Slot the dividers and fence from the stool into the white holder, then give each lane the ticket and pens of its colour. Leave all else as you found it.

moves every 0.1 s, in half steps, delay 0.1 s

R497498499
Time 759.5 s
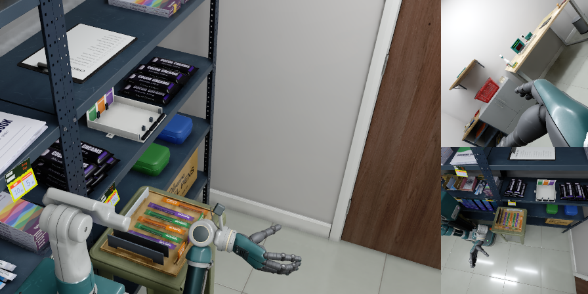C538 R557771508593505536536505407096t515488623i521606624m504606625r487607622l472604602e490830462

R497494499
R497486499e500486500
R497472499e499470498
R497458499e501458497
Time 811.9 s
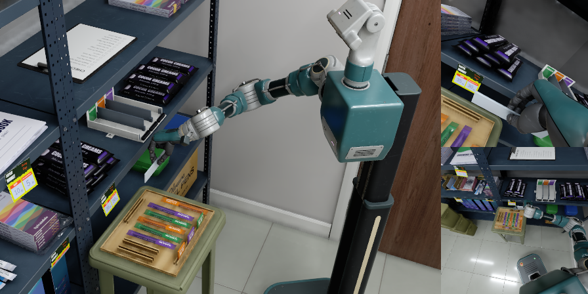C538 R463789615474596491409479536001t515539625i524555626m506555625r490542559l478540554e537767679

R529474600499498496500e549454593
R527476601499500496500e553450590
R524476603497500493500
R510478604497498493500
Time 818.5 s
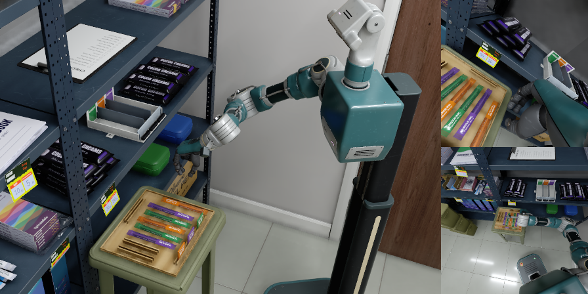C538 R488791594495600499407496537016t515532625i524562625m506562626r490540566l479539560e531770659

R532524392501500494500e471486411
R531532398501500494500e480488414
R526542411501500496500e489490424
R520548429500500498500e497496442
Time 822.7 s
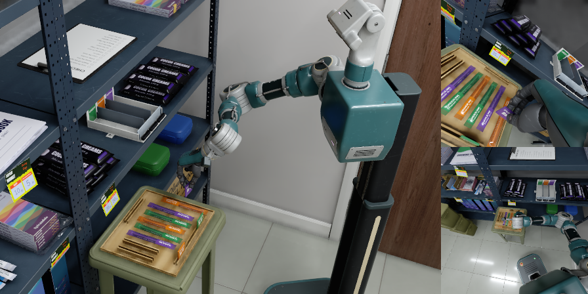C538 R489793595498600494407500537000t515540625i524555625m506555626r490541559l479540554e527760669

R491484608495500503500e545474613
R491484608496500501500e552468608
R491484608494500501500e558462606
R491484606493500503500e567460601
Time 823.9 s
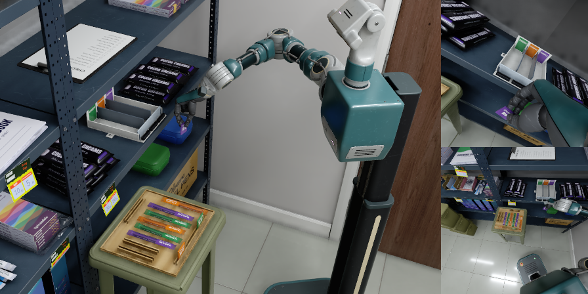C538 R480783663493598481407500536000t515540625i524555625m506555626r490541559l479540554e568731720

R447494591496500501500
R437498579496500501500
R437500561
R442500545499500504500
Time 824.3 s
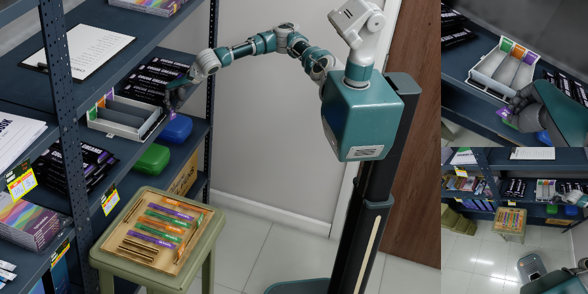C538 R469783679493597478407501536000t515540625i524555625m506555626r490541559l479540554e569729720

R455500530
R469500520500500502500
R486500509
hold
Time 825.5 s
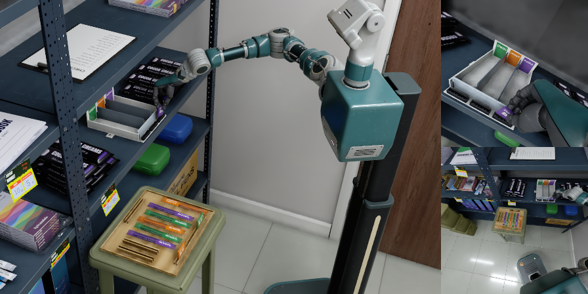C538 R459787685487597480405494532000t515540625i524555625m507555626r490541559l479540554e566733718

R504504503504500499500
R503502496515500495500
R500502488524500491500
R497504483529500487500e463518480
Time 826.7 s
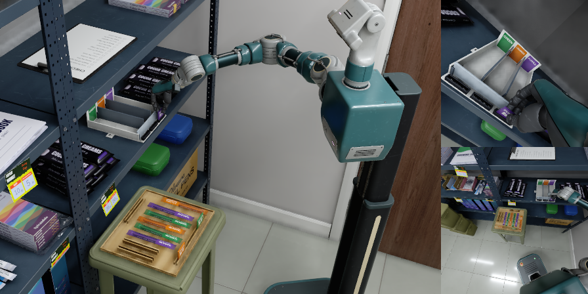C538 R458788684496600503405495530001t515538625i524556626m506554625r490541559l479540554e558737714

Rt500499500i500502500m500502500
Rt500499500i500503500m500504500
R502500498t500498500i500504500m500505501
Rt500493499i500509500m500510501r500500502l500500502
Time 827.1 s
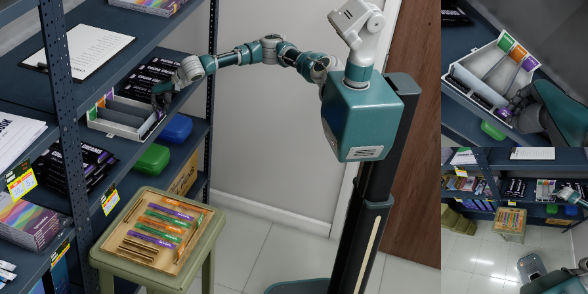C538 R458789684496600503405495530005t515536626i524557625m506554624r490541559l479540554e558737714

Rt500494499i500510501m500511502r500498503l500500503
Rt500497499i500511501m501512502r500498503l500500503
Ri500511502m501511503r500499503
R500492500i501511502m501511503l500500502
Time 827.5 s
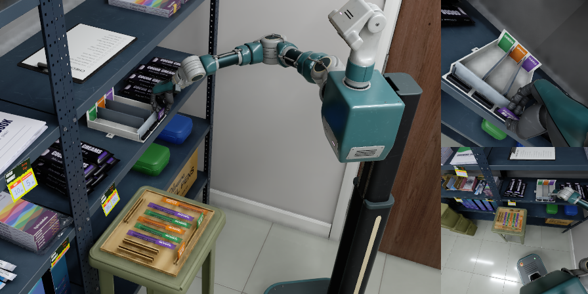C538 R459788684496600503405495530015t515531624i523561624m506560624r490540563l478540557e558737714

R503478496i501510502r500500502
R512470482i501509502r500500502
R529474455i501504501m500500501l500499501
R551482431500502500500i500494500m499495500r500501501l501499501
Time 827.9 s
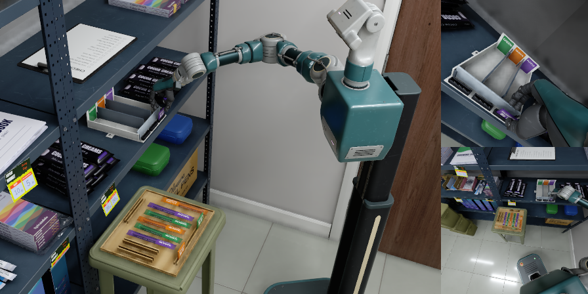C538 R461784680496600503405495530024t515531624i524571626m507569626r490540565l478540558e558736715

R562488416i500491499m499494499l501499501
R561494408498502498500
R557498401m500498499
R547502395498502498500
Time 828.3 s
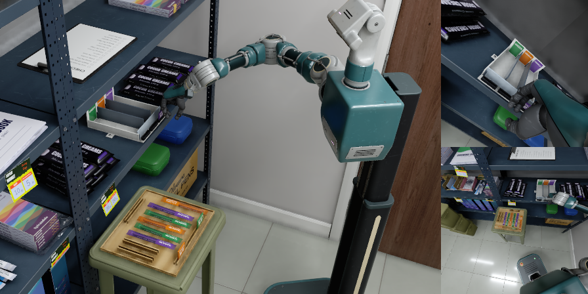C538 R473783662496600502405496532017t515531624i524563625m506563625r490540566l479539559e556739713

R538506391e453534460
R528508389498502498500e443538448
R522512390e440542435
R518514389500502498500e439544427
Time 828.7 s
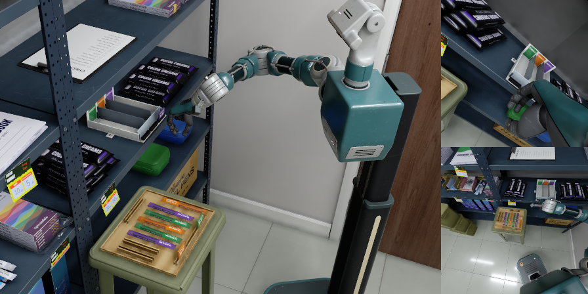C538 R479785639497600501406497533016t515531624i524562625m506562625r490540566l479539559e545747702

R514512389e440542421
R515514387e444538415
R514514389498502500500
R514512389
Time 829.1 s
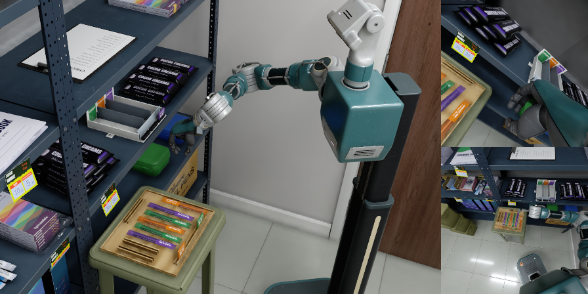C538 R482788616498600501406498535016t515531624i524562625m506562625r490540566l479539559e533756684

R516512389498502498500
R516512389e465520401
R514514389500502500500e471516400
R514514389500502500500e476512395
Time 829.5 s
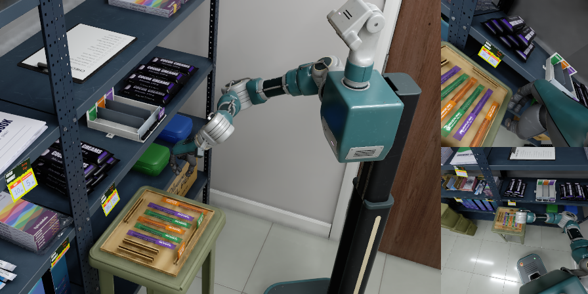C538 R484790593499600501407499536016t515531624i524562625m506562625r490540566l479539559e525761663

R516514389e484512397
R516514391498502500500e490508398
R516514389498502500500e489494400
R513518393e482470407
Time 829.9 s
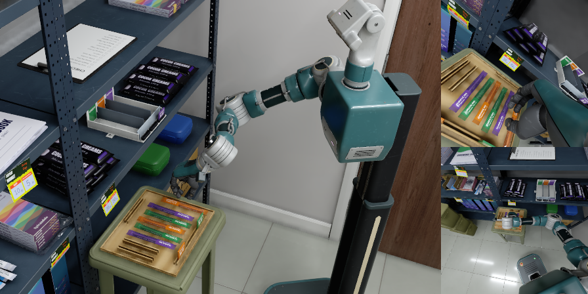C538 R487794570500600500407500537016t515531624i524562625m506562625r490540566l479539559e523762641

R513528396e487466412
R511538413500502500500e502484421
R512544429
R508544449
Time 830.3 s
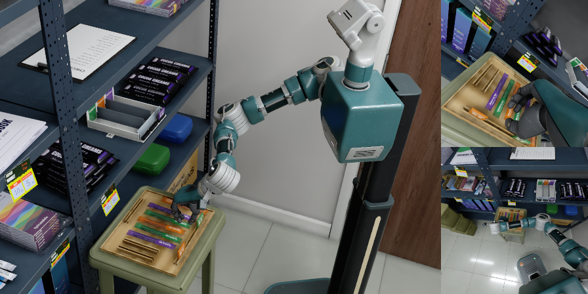C538 R489801551500600501408500538016t515531624i524562625m506562625r490540566l479539559e522758624

R507536467e512506470
R504522482e503498484
R502508492e499496496
R502502498
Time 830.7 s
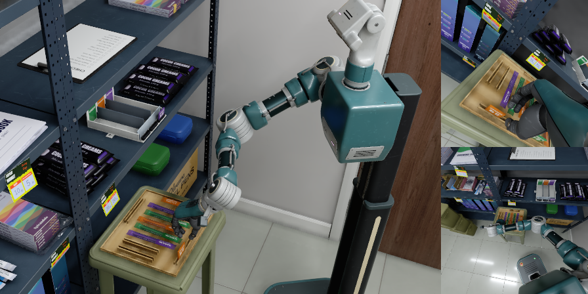C538 R490807546500600500408500538016t515531624i524562625m506562625r490540566l479539559e524758619

hold
hold
hold
R495508493e497488495
R488520487e495480485
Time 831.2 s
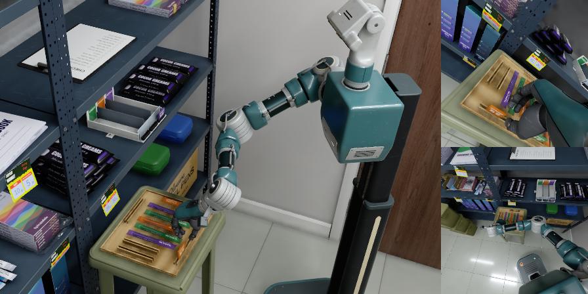C538 R490807546500600500408500538016t515531624i524562625m506562625r490540566l479539559e523758619

R483530484498498500500
R485536485
R492534490
R499528496
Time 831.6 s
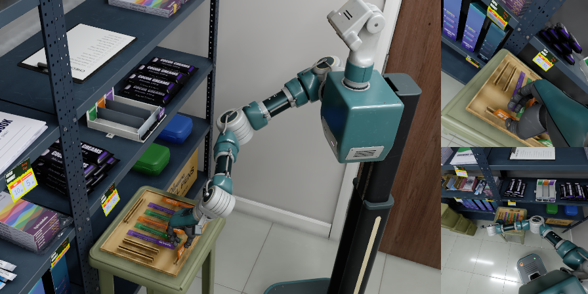C538 R486814543501600500407501537016t515531624i524562625m506562625r490540566l479539559e524758616

R502516500
hold
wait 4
R500500502
hold
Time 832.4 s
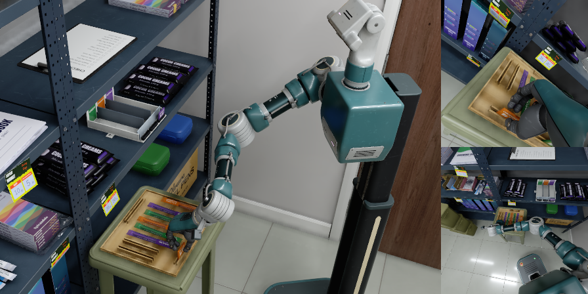C538 R486816543501600499407501537016t515531624i524562625m506562625r490540566l479539559e525759616

hold
hold
Rt500503500i500498500m500498500
Rt500505500i500496500m500495500
Ri500495500
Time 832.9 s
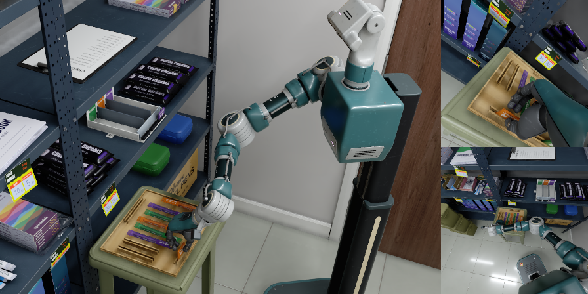C538 R486816543501600499407501537014t515533624i524561625m506561625r490540566l479539559e525759616

Rt500505500i500495500m500495500
Rt500505500i500495500m500495500
Rt500505500i500495500m500495500
Rt500501500i500495500m500495500
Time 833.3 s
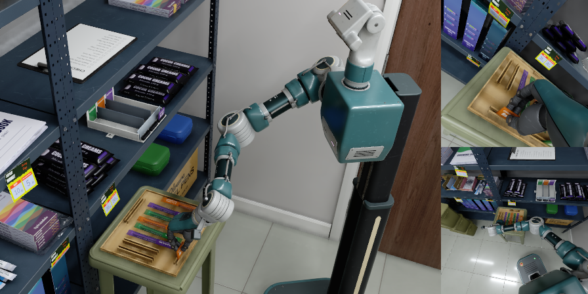C538 R486816543501600499407501537002t515538625i524555626m506555626r490540566l479539559e525759616

Rt500504498i499499499m500499499
R502496498t501508497i499499498m500499498r500500497l500500498
R502482498i499500499
R502462500i499497499m500496499r500500497l500500497e489480502
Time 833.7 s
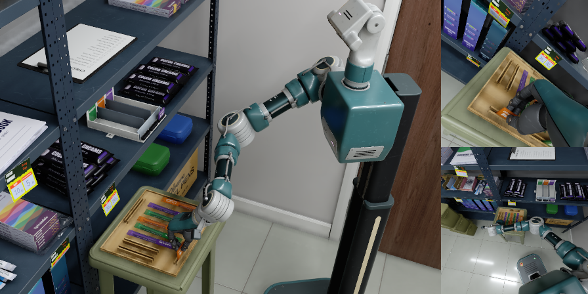C538 R486816543501600499407501537001t515539624i524555625m506555625r490540564l479539558e525758616

R501440504i499496499r500500497e476456507
R502426511i499495499l501501498e471446515
R499426536498500502500e471460543
R496436571r500501498l500501498e473474576
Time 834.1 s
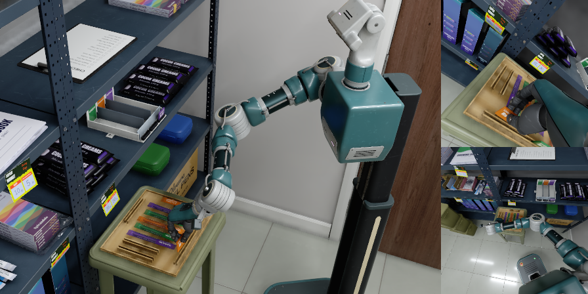C538 R486803545500600499407501537000t515539624i523555626m507554626r490540561l479540555e519749621

R493456596496500501500
R492472609496500501500
R492484613496500501500
R492486611496500501500e505494619
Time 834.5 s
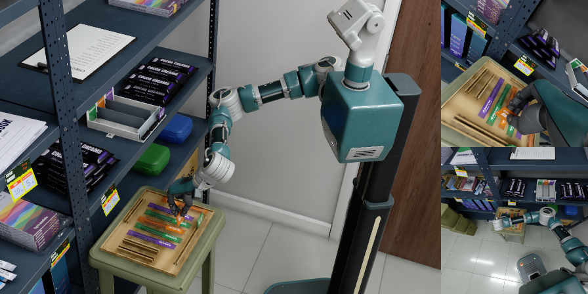C538 R484795565499600496407500537000t515539624i523554626m507554626r491541559l479540554e516748644

R493484609493500503500e511486618
R493484609e520486616
R491484608496500501500e528484614
R490484610496498501500e537482611
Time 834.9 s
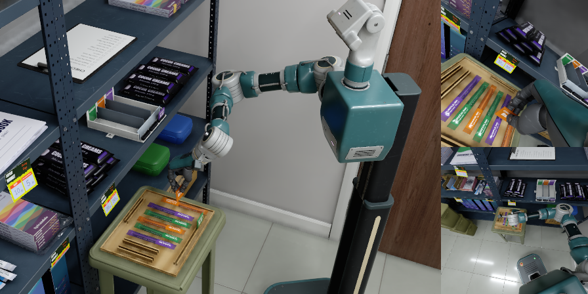C538 R482792588497600492407500537000t515539624i523554626m507554626r491541559l479540554e520745668

R492484611493500503500
R492484611
R493484609496500501500
R493484609496498501500
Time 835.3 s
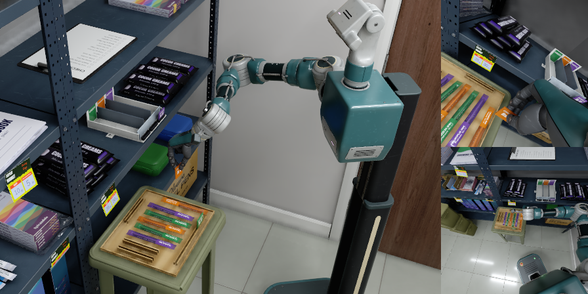C538 R479788612496599488407500537000t515539624i523554626m507554626r491541559l479540554e531741690

R490484610493500503500
R490482610493500503500
R490484610495500503500
R486484609495500503500
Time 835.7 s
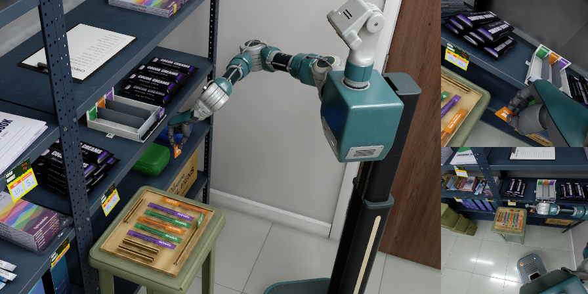C538 R477785635494598483407501536000t515539624i523554626m507554626r491541559l479540554e547735708

R477488606495500503500
R463488603495500503500
R447492593495500503500t500506498i500497499m499496498
R436496583
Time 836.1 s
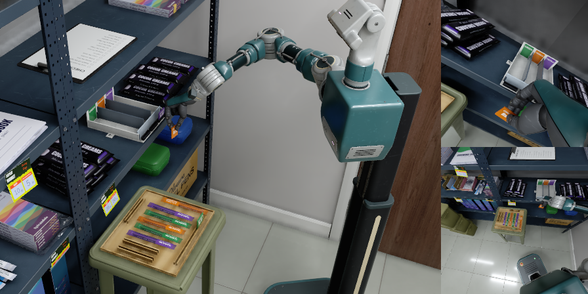C538 R470783657492598480407500536000t515539624i523554626m507554626r491541559l479540554e558730715

R436500565498500502500e493496496
R442500547498500502500e482498490
R455500532
R470500518500500502500
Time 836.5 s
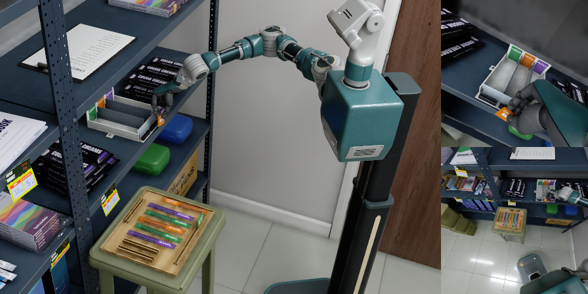C538 R457783670492597478407501536000t515538624i524554626m506554625r491541559l479540554e556730714

R484498509
hold
hold
hold
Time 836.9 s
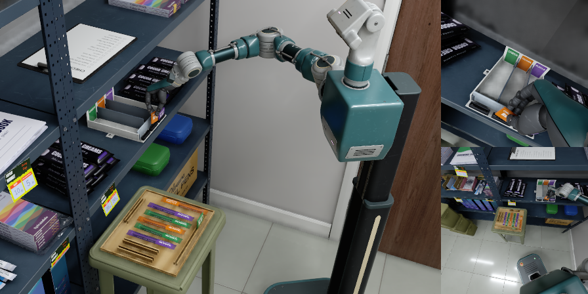C538 R454783672491597477407500536000t515538624i524554626m506553625r491541559l479540554e555730714

hold
hold
R505500497
R505500495
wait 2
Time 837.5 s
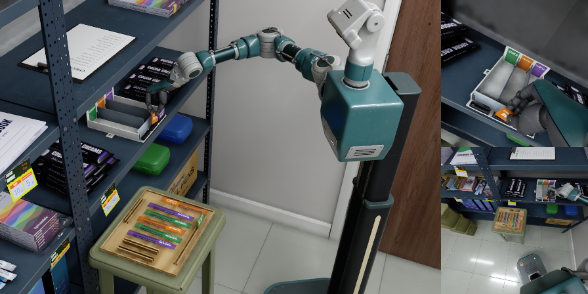C538 R454784671491597478407500536000t515538624i524554626m506553625r491541559l479540554e555730714

hold
R500500500495496505500
R498502502492492509500
R499508504
R502514500
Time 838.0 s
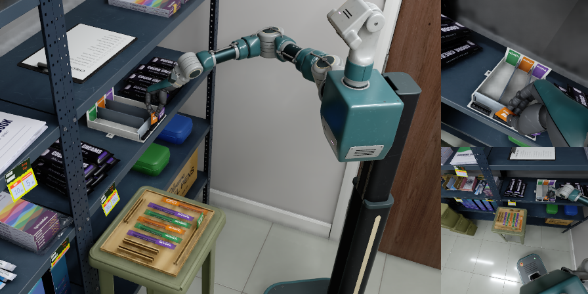C538 R453784672489596474406498533000t515538624i524554626m506553625r491541559l479540554e556730714

R502512500502500500500
R504504501504500499500
R503500496515500495500
R500502488524500491500
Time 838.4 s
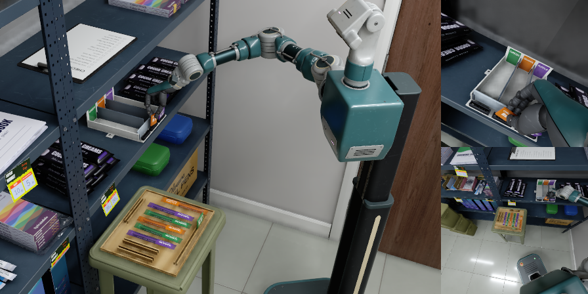C538 R453786672489596476405498533000t515538624i524554626m506553625r491541559l479540554e555731714

R496504481529500489500
R495504483529500489500
R498502489518500493500
hold
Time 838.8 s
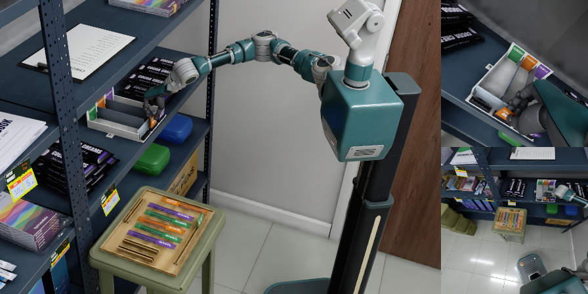C538 R452787670497600495405498532000t515538624i524554626m506553625r491541559l479540554e548733709

R504498499
hold
hold
R504490499498500502500
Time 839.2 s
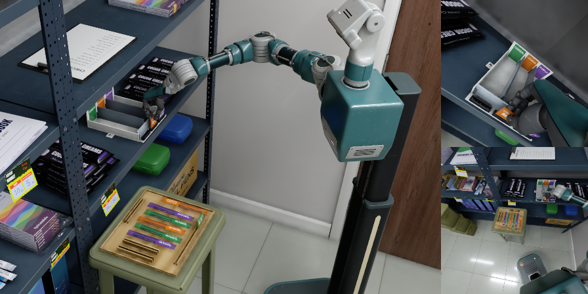C538 R453787670497600496405499532000t515538624i524554626m506553625r491541559l479540554e548733709

R506482501493500503500
R507482504487500505500
R507488505480500508500
R509494506478500508500
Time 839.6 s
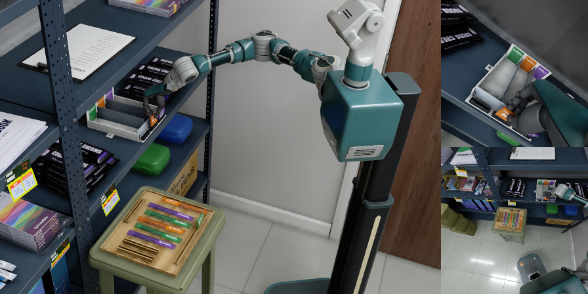C538 R453785670494599489405498532000t515538624i524554626m506553625r491541559l479540554e552732712

R507494505480500508500
R507494504484498507500
R506496501489498506500
R504496499493500503500
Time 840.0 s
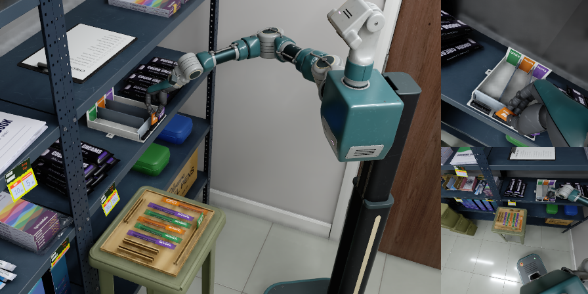C538 R454784671489596476405497532000t515538624i524554626m506553625r491541559l479540554e557731715

hold
hold
R502498498
R502500498
R500504498505502505500
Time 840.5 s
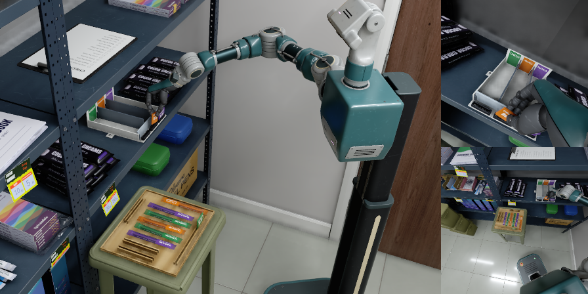C538 R454784671489596474405498532000t515538624i524554626m506553625r491541559l479540554e557731715

R497508495511504508500
R499514494509502506500
R500516498
R504512503502500500500
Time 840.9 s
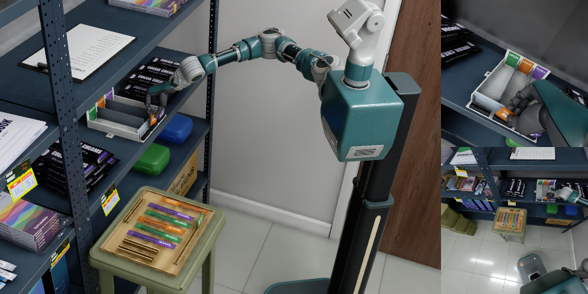C538 R453786671485597479406493533000t515538624i524554626m506553625r491541559l479540554e556732714

R505504505506500499500
R503500496515500495500
R498502487524500491500
R497504483529500489500e462506476
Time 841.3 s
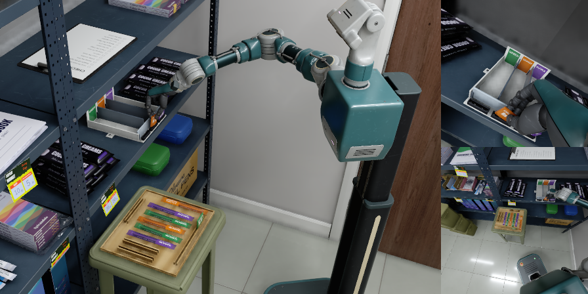C538 R453787672487598486406492533000t515538624i524554626m506553625r491541559l479540554e553733712

R497504485529500489500e464502476
R500502490518500493500i499496499m500498499
hold
hold
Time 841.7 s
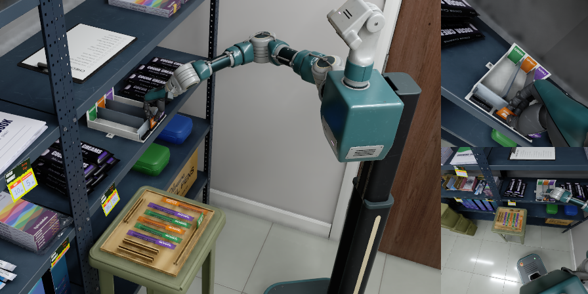C538 R453788670493600501405493531000t515538624i524554626m506553625r491541559l479540554e548733709

hold
Rt500505499i499498499m500499499
Rt500502500i500499500
Rt500499500i500501500m500501500
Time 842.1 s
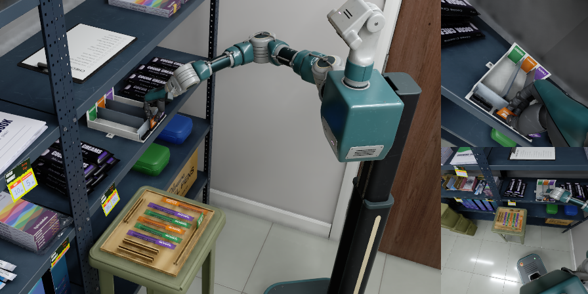C538 R453788670493600501405493531001t515538625i524554626m506553625r491541559l479540554e548733709

Ri500501500
Rt500498500i500502500m500503501
Rt500498500i500503500m500504501
Rt500495500i500507500m500509501r500500501l500500501
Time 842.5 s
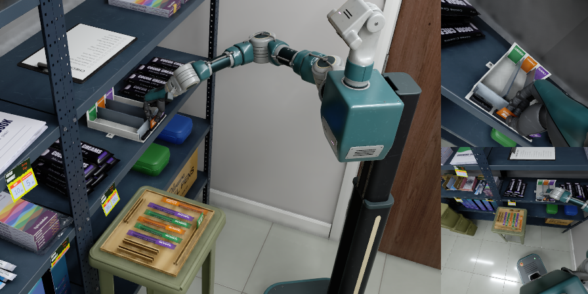C538 R453789670493600501405493531004t515535625i524555626m506553625r491541559l479540554e548733709

Ri500508500m500510501r500499503l500499502
Rt500498499i500509500m500511501r500499505l500498503
Ri500508500m501510502l501498503
R498498500i501507501m501509503
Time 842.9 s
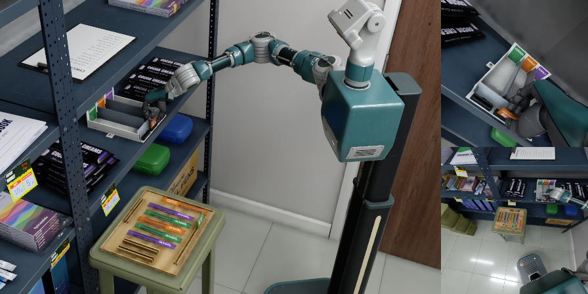C538 R453788670493600501405493531012t515531625i523559624m506559623r491540562l478539556e548733709

R500484498m501509503r499500502l500500502
R507470493i501507502m501510503
R527470475500502500500m501507502
R552478455i500498500m500497500l500501501
